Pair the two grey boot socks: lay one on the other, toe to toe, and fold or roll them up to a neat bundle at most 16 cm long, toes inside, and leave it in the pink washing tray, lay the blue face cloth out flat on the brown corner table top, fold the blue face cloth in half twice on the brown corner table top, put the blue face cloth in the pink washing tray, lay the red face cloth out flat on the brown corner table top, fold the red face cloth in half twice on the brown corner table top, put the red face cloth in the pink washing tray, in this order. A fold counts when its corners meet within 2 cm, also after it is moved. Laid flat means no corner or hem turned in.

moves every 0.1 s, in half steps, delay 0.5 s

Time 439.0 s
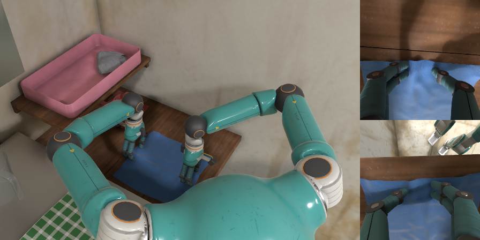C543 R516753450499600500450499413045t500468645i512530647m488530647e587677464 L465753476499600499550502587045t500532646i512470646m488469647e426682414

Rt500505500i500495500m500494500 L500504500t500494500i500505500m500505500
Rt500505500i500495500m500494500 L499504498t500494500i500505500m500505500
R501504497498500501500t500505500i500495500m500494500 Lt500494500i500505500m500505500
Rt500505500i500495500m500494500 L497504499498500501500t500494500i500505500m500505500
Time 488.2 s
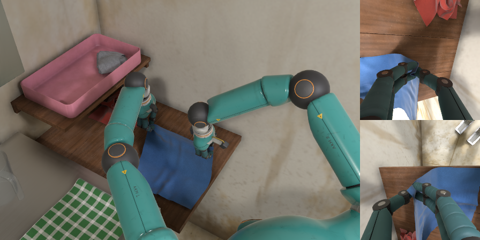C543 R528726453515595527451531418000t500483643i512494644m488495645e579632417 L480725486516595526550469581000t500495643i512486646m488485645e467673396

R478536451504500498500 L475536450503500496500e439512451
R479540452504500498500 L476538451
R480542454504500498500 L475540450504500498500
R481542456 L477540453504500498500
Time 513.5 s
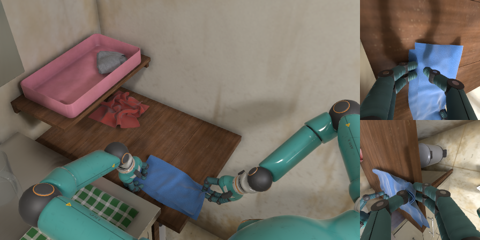C543 R531756431444577531563564455000t500480644i512494644m488493644e620669436 L472752441523593530556462574011t500515645i512487646m488487646e429669361

L492502506m500497501
L494502506
Li500497501
hold
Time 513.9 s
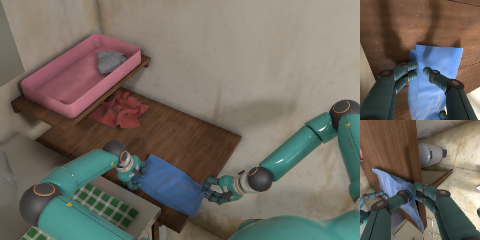C543 R531756431444577531563564455000t500480644i512494644m488493644e620669436 L470752443523593530556462574011t500515645i512487647m488487647e429669361

hold
Li500498501
hold
L497502504
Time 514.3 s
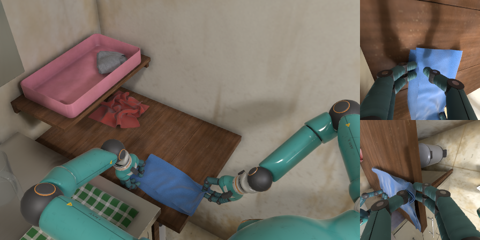C543 R531756431444577531563564455000t500480644i512494644m488493644e620669436 L469752444523593530556462574012t500515645i512486646m488486646e429670361

L495502507
L495502507
L495502507i500499501
L497502506
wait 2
L502476499t500503500i500495501m500494501
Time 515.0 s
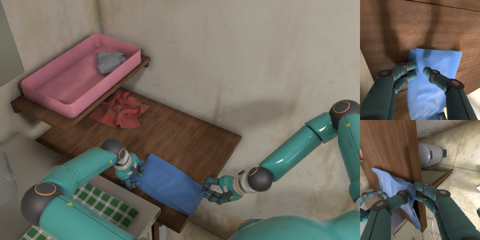C543 R531756431444577531563564455000t500480644i512494644m488493644e620669436 L469752444523593530556462574012t500515645i512485646m488486647e430670362

L507454496499496503500t500512500i500485500m500484500
L520454487499482507500t500516500i500483499m500483499
L537468476498466513500i500487499m500488499
L545476474498458517500t500508500i500494500
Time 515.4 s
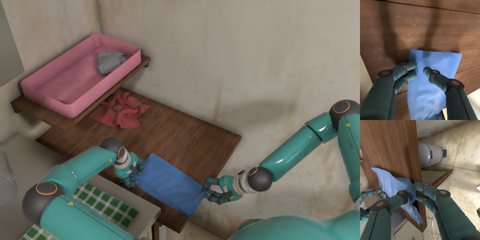C543 R531756431444577531563564455000t500480644i512494644m488493644e620669436 L468752445523593530556462574012t500515645i512486647m488486647e430670362

L545480474498456517500i500498500m500499500
L545482474498456517500
L544482472498456517500
L545482474500456516500
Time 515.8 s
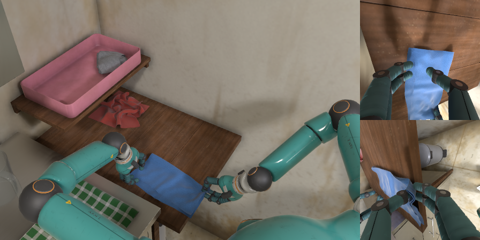C543 R531756431444577531563564455000t500480644i512494644m488493644e620669436 L471744443516594531550465579038t500527646i512473647m488472647e430664362

L545486474500456516500e549482553
L546490471502454512500
L547496470507454510500
L546504468512456505500
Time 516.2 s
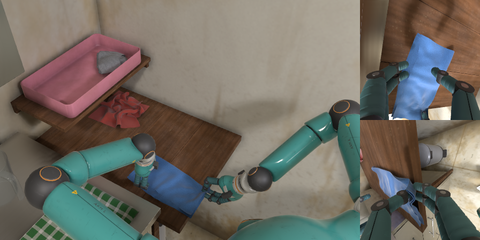C543 R531756431444577531563564455000t500480644i512494644m488493644e620669436 L480740437493595532526471592046t500532646i512469647m488469647e436659369

L546510468517456502500
L545518469522458499500
L543522470526462497500
L541524471529464496500
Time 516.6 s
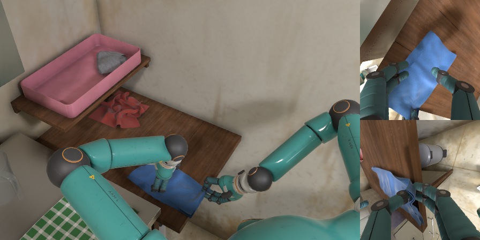C543 R531756432444577532563564455000t500480644i512494644m488493644e620668436 L489737432474593528501472596046t500532646i512469647m488469647e444657378

L541528471528464494500e545532533
L541528471528464494500
L538524473527466495500
L534520475525470496500
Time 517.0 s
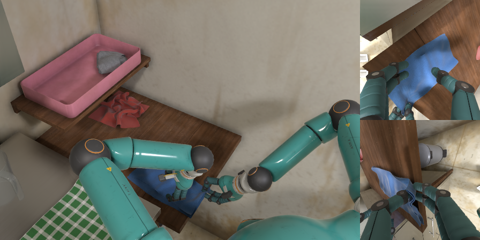C543 R531756431444577531563564455000t500480644i512494644m488493644e620669436 L499739425463588529471459587046t500532646i512469647m488469647e453660387

L530518479521476498500
L523516483517480498500
L517512489512486498500
L508506494506492499500
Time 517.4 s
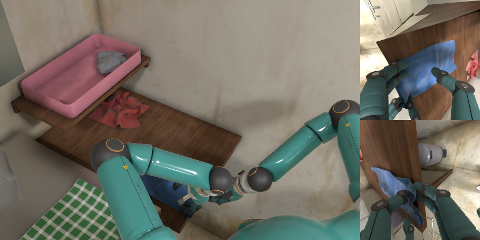C543 R531756431444577531563564455000t500480644i512494644m488493644e620669436 L508744418457582537448444565046t500532646i512469647m488469647e463667394

hold
L500500500
hold
L500502500
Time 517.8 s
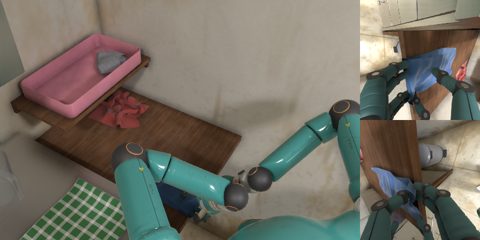C543 R531756431444577531563564455000t500480644i512494644m488493644e620669436 L514748414452577542436436544046t500532646i512469647m488469647e473676398

L502512499
L505524497499502498500
L508532498
L508532498500502500500
L505526497
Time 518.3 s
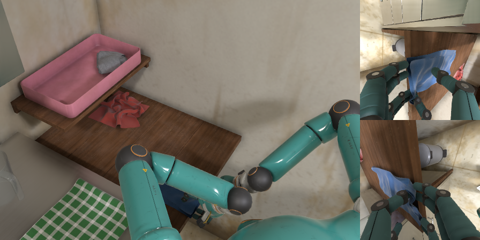C543 R531756431444577531563564455000t500480644i512494644m488493644e620669436 L515749413450576542435436539046t500532646i512469647m488469647e474678399

L504520498
hold
L502504499
hold
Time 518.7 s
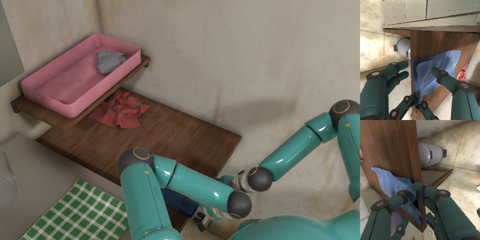C543 R531756431444577531563564455000t500480644i512494644m488493644e620669436 L517755413451576542435436541046t500532646i512469647m488469647e476682399

L500500500
hold
hold
L500502500
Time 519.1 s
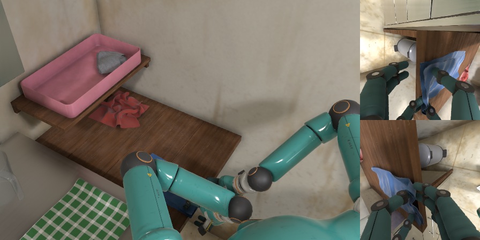C543 R531756431444577531563564455000t500480644i512494644m488493644e620669436 L517758412451576542435436541046t500532646i512469647m488469647e477684399

hold
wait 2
L500502500
hold
hold
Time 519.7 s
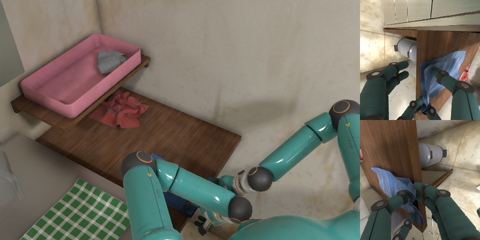C543 R531756431444577531563564455000t500480644i512494644m488493644e620669436 L517758412451576542435436541046t500532646i512469647m488469647e477684399

hold
hold
L500502500
hold
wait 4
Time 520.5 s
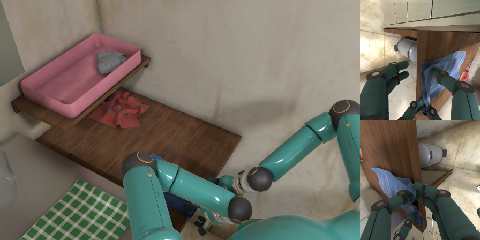C543 R531756431444577531563564455000t500480644i512494644m488493644e620669436 L517758412451576542435436541046t500532646i512469647m488469647e477685399

L500502500
Lt500499500
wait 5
L500502500
hold
hold
Lt500498500
hold
hold
L502502499t500494500i500505500m500505500
L505502497
L511502494t500499500i500505500m500505500
L513502491i500505500m500505500
L511502492i500505500m500505500
L509502495i500505500m500505500
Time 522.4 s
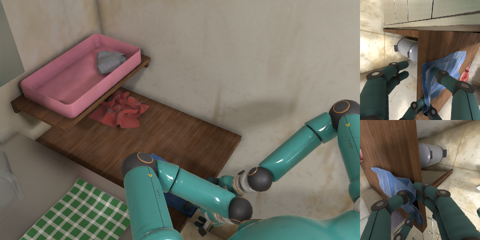C543 R531756431444577531563564455000t500480644i512494644m488493644e620669436 L517759412451576543435436540046t500533646i512469647m488470647e478685399

L505502497i500505500m500505500
Li500505500m500505500
Lt500498499i500505500m500505500
Li500505500m500505500
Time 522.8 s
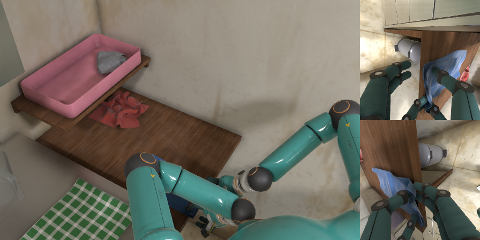C543 R531756431444577531563564455000t500480644i512494644m488493644e620669436 L520759411451576542435436540040t500534646i512476647m488476647e480686399

Lt500499499i500505500m500505500
Li500505500m500505500
Li500505500m500505500
Lt500500501i500505500m500505500
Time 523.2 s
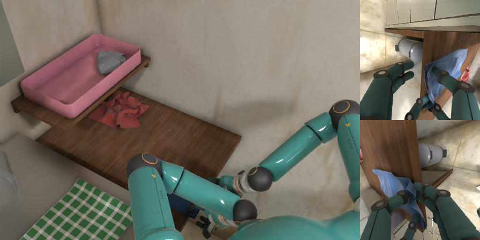C543 R531756431444577531563564455000t500480644i512494644m488493644e620669436 L520759410451576542435436540036t500534646i512481647m488481647e480686399

Lt500500501i500505500m500505500
Lt500499500i500505500m500505500
Lt500499500i500505500m500505500
Li500505500m500505500
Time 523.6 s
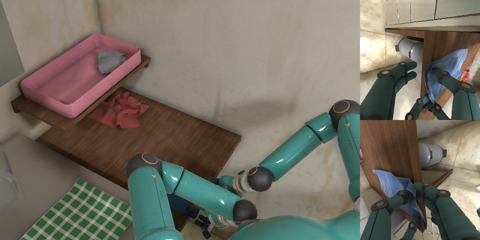C543 R531756431444577531563564455000t500480644i512494644m488493644e620669436 L520759410451576542435436541031t500534645i512486647m488487647e480686399

Li500506500m500505500
Li500506500m500505500
Lt500497499i500502499m500502499
Lt500491498i500504497m500505497
